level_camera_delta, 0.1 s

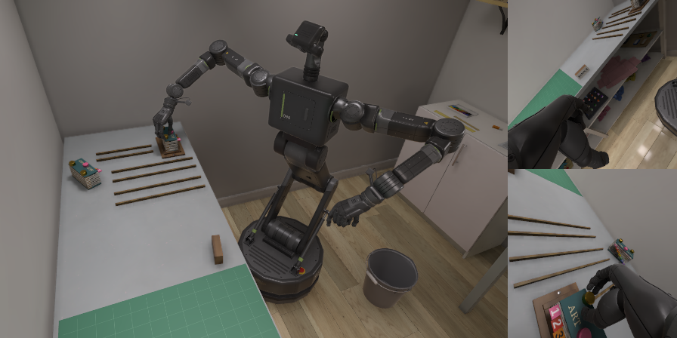R -385 888 1413, 0 100 -1, -52 0 -85, 30, tips 15 24 125, 23 69 125, 7 69 125, -10 40 66, -21 39 59. L 365 844 814, 0 100 0, 100 0 5, 52, tips 15 -1 124, 15 -93 125, 6 -44 74, -9 -40 66, -21 -39 60. Base. Camera 1811, 4 61 80, 100 -6 0

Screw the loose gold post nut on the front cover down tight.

R501501499500468500499t500499500i500500500m500500500r500500499l501500499 L500500500500500500501t500500500m500500500r500500500l500500500 B500500500
